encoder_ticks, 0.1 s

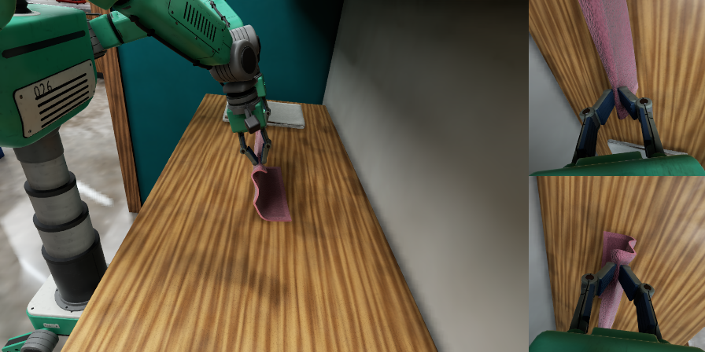R joints 133 7 40 92 122 47 -29, 586 -103 167, 31 0 -95, -95 0 -31, 6. L joints 113 19 70 91 -86 -72 -19, 585 91 168, 32 0 -95, -95 0 -32, 6. Torso joints 352. Base. Camera 573 -703 506, 4 84 -54, 100 1 10
3561,2133,2502,3098,3431,2584,1717,6,3334,2267,2848,3086,1067,1229,1830,6,352,0,0,2048

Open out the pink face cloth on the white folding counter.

3511,2143,2518,3105,3487,2631,1682,7,3291,2268,2847,3093,1135,1208,1814,6,352,0,0,2048
